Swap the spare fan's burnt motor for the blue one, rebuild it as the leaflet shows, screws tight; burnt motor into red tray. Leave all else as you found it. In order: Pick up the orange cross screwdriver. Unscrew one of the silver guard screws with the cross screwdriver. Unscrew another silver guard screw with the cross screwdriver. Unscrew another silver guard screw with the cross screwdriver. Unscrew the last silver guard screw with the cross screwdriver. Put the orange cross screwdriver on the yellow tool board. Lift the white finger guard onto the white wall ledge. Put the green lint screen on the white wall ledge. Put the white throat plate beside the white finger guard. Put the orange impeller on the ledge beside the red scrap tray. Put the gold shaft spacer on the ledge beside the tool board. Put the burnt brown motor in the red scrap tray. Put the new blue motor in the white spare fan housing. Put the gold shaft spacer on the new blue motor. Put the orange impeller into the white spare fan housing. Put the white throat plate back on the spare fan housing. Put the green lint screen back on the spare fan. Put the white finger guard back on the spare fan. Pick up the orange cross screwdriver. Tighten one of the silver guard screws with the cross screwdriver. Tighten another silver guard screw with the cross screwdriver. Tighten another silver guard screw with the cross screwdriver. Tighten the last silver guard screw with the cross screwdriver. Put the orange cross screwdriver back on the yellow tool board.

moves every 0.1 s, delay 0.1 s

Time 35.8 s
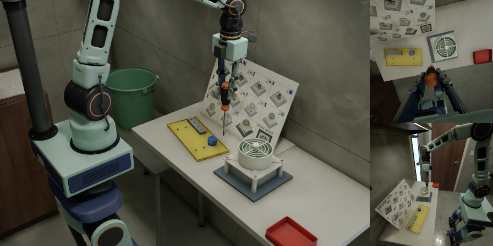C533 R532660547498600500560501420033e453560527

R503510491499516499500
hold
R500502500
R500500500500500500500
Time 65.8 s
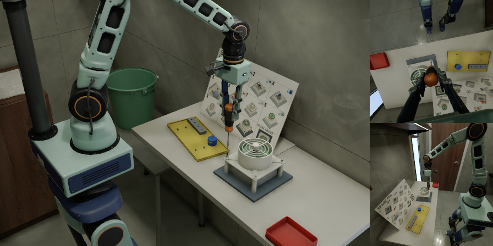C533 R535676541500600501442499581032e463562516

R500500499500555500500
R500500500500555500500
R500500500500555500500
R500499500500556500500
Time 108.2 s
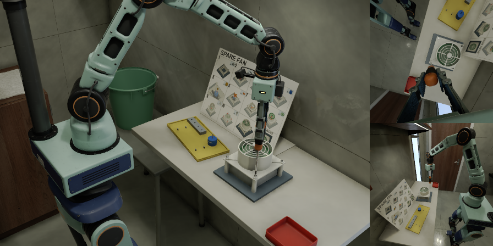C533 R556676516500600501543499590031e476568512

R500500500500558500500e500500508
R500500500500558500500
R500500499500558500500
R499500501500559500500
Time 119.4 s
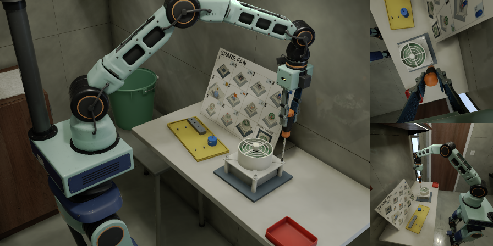C533 R581678536500600500574500567031e497587526

R500502500501441500500
R500501500501445500500
R500498501500469500500
R500494501500498500500
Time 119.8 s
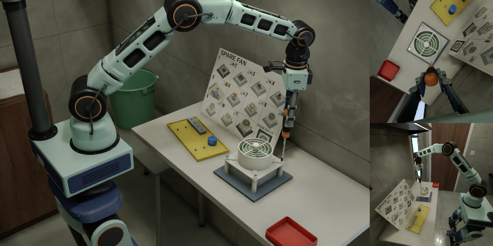C533 R581678536501600501497499600031e497586519

R500494500500527500500
R500497499500548500500
R500500500500556500500
R500500500500557500500
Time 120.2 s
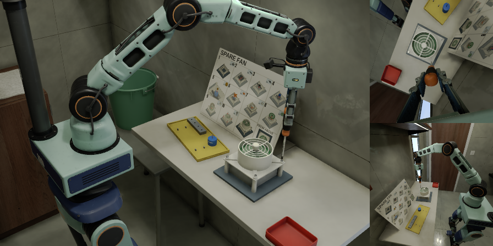C533 R581677536500600501528499596031e497586522

R500499500500557500500
R500499500500558500500
R500500500500558500500
R500500500500557499500
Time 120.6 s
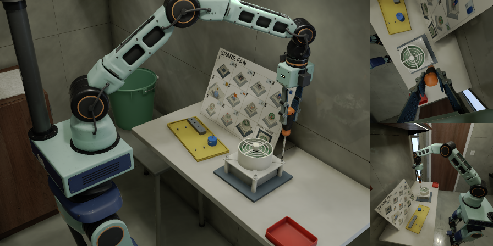C533 R581677536500600500592500539031e496587527

R500500500500557499500
R499500500500557500500
R499500500500557500500
R500500500500558500500
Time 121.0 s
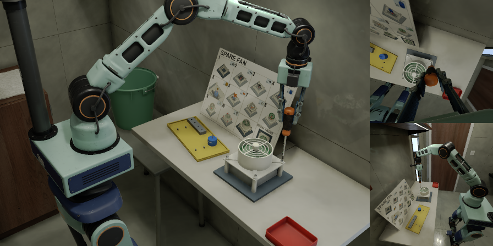C533 R581677536500600500589500455031e496588533

R500500500500558500500
R500500500500553500500
R500500500500533500500
R500499500500512500500
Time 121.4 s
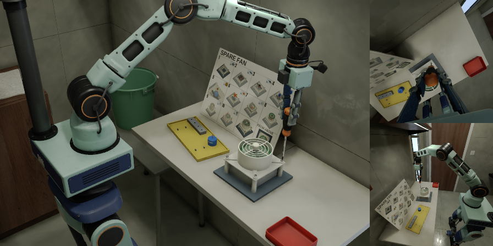C533 R581677536499600500525501403031e495590538

hold
R500500500
R500501500
R499504500
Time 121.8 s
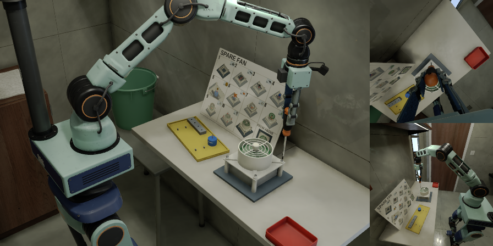C533 R581677536499600500514500401031e495590538

R499507500500496500500
R500505500500475500500
R501502500500453500500
R501502500500443500500
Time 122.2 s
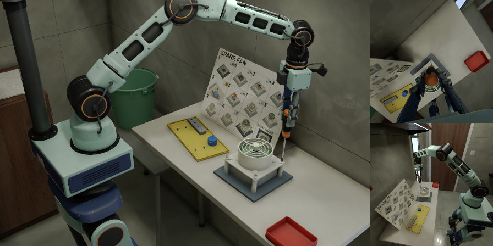C533 R581679536499600500530500405031e496590538

R501502500500442500500
R501502499500441500500
R501502499501440500500
R501502499501441500500
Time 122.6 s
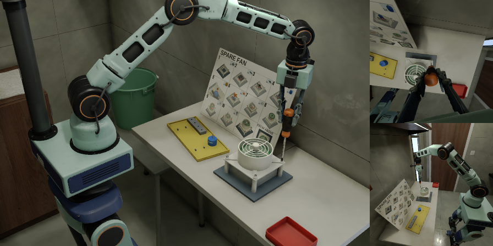C533 R581678537500600499592500462031e496588533

R501502500500441500500e502496484
R501502501500441500500
R501502500500440500500
R500502500501441500500
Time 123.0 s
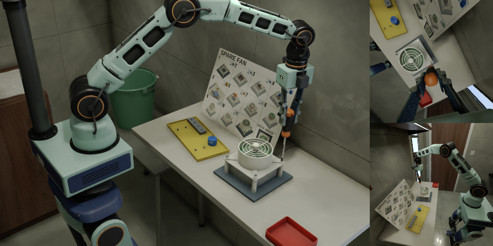C533 R581678537500600500587500548031e497587527

R500502500501441500500
R500502500500441500500
R500502501500441501500
R500502500500441501500
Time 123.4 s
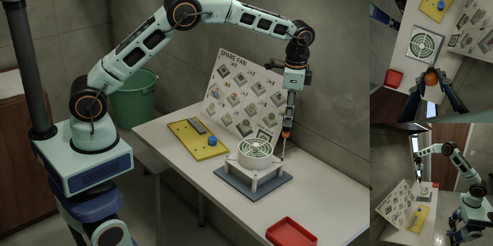C533 R581678537501600500517500599031e497586521

R500502500501441501500
R500502500501440500500
R499502500500442500500
R500502500500441500500
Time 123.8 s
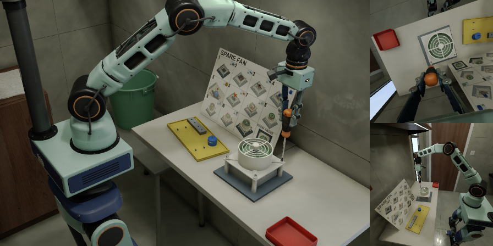C533 R581678537500600501433499574031e498586516

R500502499500440500500
R500502499500440500500
R500502499500441500500
R500502499500440500500e505507484
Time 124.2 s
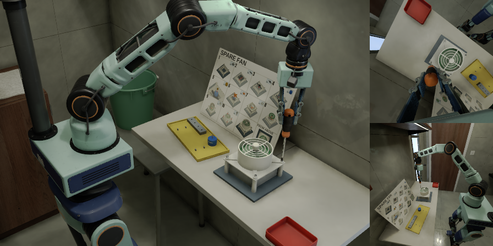C533 R581678537500600501400500495031e499587511

R500502499500441500500
R500502499500441500500
R500502499500441500500
R501502499500440500500
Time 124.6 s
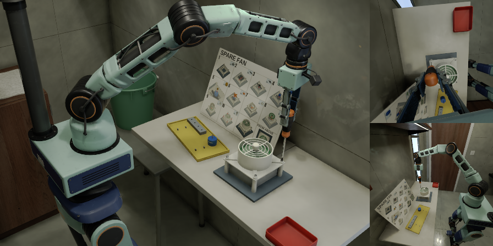C533 R581678537499600501442500419031e501590505

R501501499500445500500
R501498499500469500500
R500495499500498500500
R500494500500527500500
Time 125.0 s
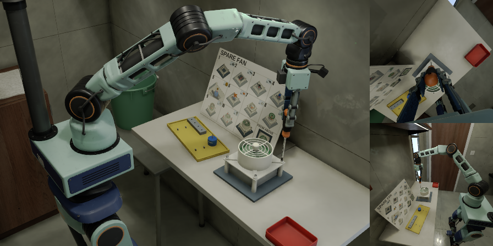C533 R581678536499600500510501400031e502592501

R500497500500548500500
R500499501500557500500
R500500501500558500500
R500500501500557500500
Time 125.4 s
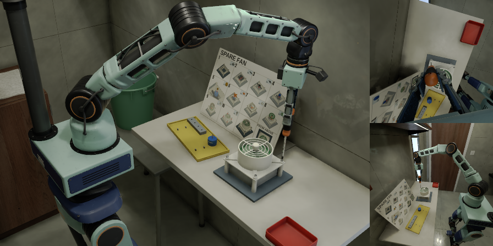C533 R581676536499600501450500413031e501590505

R500500500500558500500
R500500500500558500500
R500499500500558500500
R500499500500557500500e498496509
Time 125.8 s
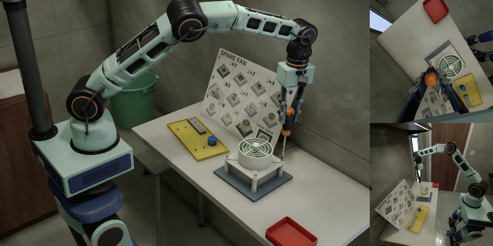C533 R581677537499600502401500483031e499588510

R500500500500559500500
R500500500500558500500
R501499500500558500500
R501499500500558500500
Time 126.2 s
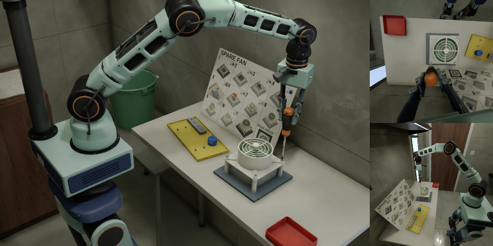C533 R581677537500600502425499566031e498586514

R500500500500558500500
R500500500500557500500
R500499500500558500500
R500499500500558500500
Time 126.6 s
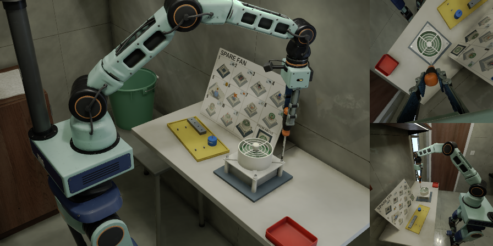C533 R582677537500600501504499600031e497586520

R500500500500558500500
R500500500500558500500
R500500499500558500500
R500500499500558500500
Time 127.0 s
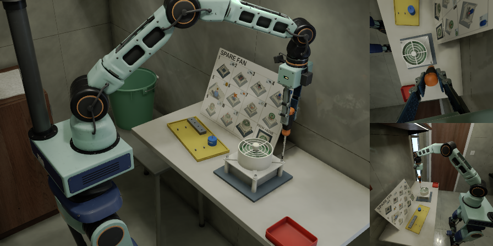C533 R582677537500600501580500560031e496586526

R499500500500558500500
R499500500500558500500e499502509
R499500500499558500500
R500500500500558500500
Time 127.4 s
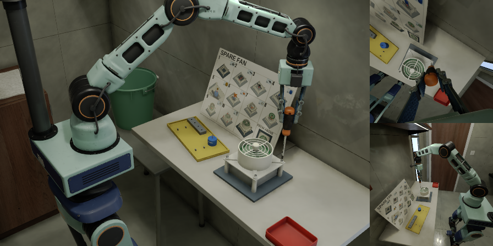C533 R581677536500600500597500476031e496587530

R500500501500558500500
R500500500500558500500
R500500500500554500500
R499500500500534500500
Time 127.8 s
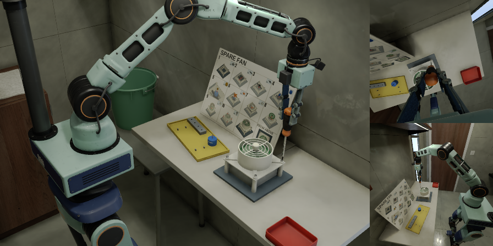C533 R581677536499600500543501410031e496589536

hold
hold
R500499500500500500500
hold
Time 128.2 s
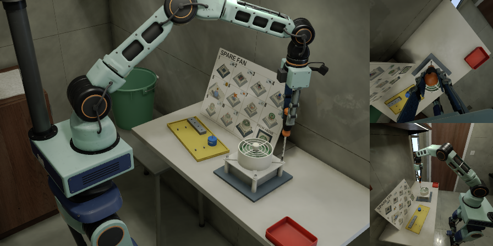C533 R581677537499600501514501401031e495590537

R500500500
R500504499
R500507499500496500500
R500506500500476500500
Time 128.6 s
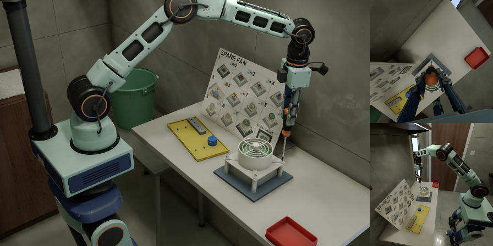C533 R581677536499600501514501401031e495590537

R500504500499453500500
R501504500500443500500
R501504499500441501500
R501504500500441500500
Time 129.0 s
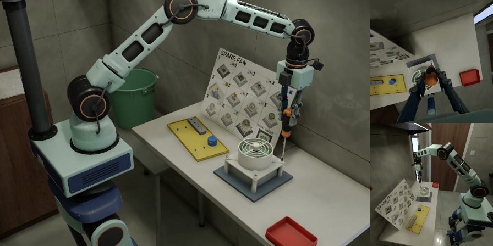C533 R581678536499600500567500425031e496589534

R500504500500440500500
R501504500500440500500
R501504500500441500500
R501504500500441500500
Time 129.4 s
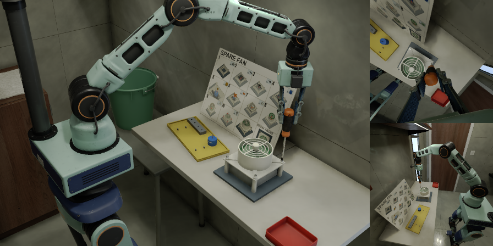C533 R581678536500600500600500505031e496587529

R501504500500441500500
R501504500500441500500
R501504500501441500500
R500504500500440500500e503499483
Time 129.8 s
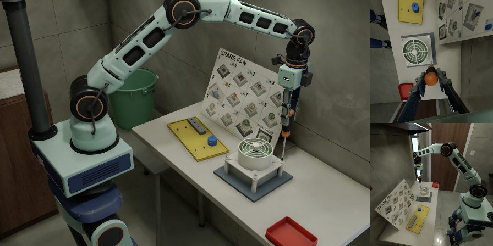C533 R581678536500600500559500581031e497586524

R500504501500440500500
R500504500500441501500
R500504500500441501500
R500504500500440501500
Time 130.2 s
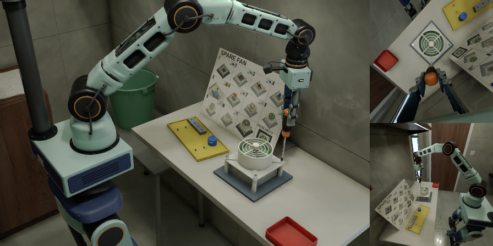C533 R582678537500600501473500596031e498586518

R500504500500440501500
R500504499500441501500
R499504499500441500500
R499504499500441500500
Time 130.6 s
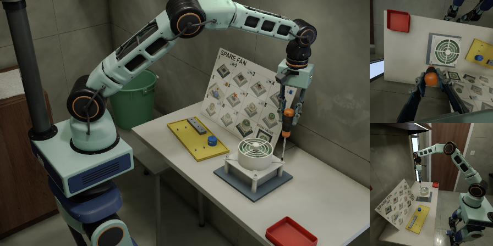C533 R582677537500600501408499538031e499587513

R500504499500441500500
R500504499500440501500
R500504499500440500500
R500504500500440500500
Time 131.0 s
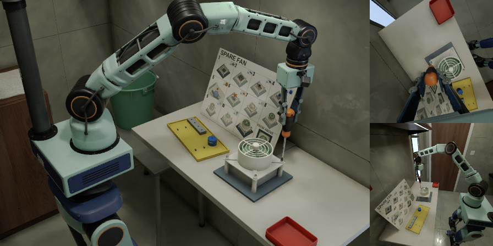C533 R581677537499600501412500452031e500589507

R500504500500441500500e505508486
R500504499500441500500e505508485
R500503499500445500500
R500500499500469500500
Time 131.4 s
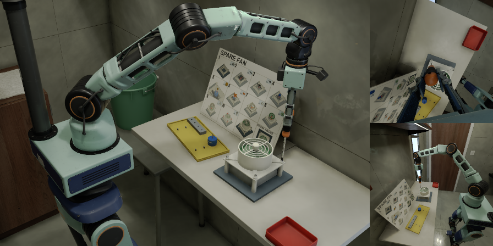C533 R581677537499600501483500401031e502591502

R501497499500498500500
R500496500500527500500
R500497501500548500500
R500499501500556500500
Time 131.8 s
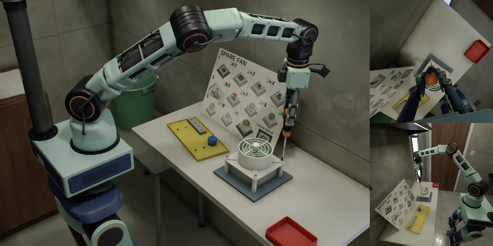C533 R581676536499600501491501400031e502591501

R500500500500557500500
R500500500500557500500
R500499501500558500500
R500499501500558500500
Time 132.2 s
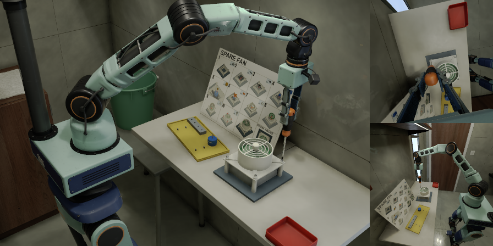C533 R581676536499600502418500442031e500589506

R500500500500558500500
R500500500500557500500
R500500500500559500500
R500499500500559500500
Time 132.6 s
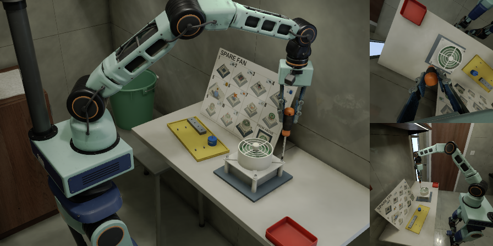C533 R581676537500600502404500526031e499587512

R501499500500558500500e499499509
R501500500500558500500
R500500499500557500500
R500499500500558500500
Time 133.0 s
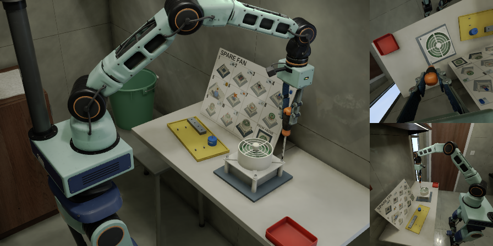C533 R582676537500600501460499592031e498586517

R500499500500558500500
R500500500500558500500
R500500499500559500500
R500500499500558500500
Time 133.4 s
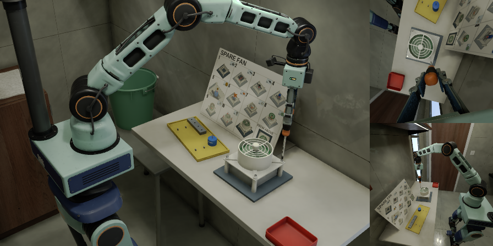C533 R582676537500600500546500589031e497586522

R500500500500557500500
R499500500500558500500
R499500500500558500500
R499500500500558500500
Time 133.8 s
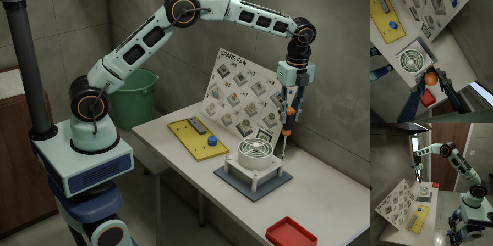C533 R582676536500600500598500520031e496587528

R500500500499558500500
R500500500499558500500
R500500500500558500500
R499500500500558499500
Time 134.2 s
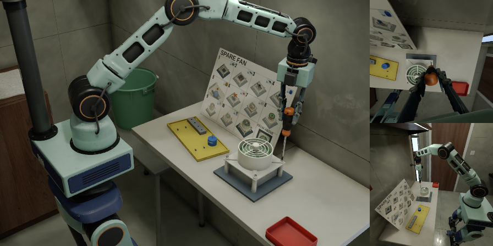C533 R581677536499600500578501437031e496588533

R499500500500554500500
R500500501500533500500
R501500500499512500500
hold
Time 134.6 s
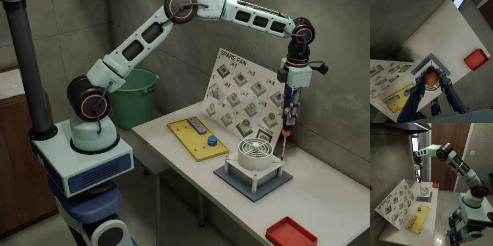C533 R581677537499600501516501401031e495590537

R500499500500500500500
R500500500
R500504499
R499507500500496500500
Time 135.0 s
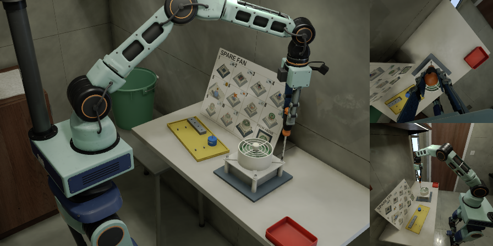C533 R581677537499600500514500401031e496590538

R500505500500475500500
R500504500500453500500
R501504499500443501500e502495484
R501504499500441501500e502496484
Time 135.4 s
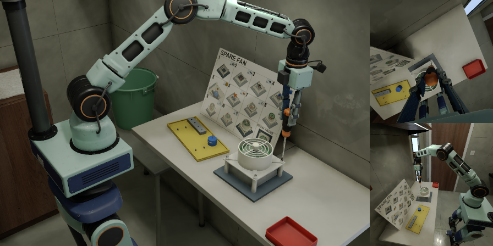C533 R581678537499600500548500412031e496589536

R501504499501440500500
R500504500501441500500
R500504500500440500500
R501504500500440500500
